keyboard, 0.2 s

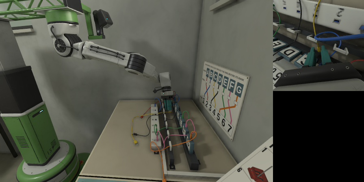R 201 457 803, 3 92 -39, -32 38 87, 22. Base. Camera 514, -2 36 93, 100 6 0

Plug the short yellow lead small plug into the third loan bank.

> f13 s5 k2 q1
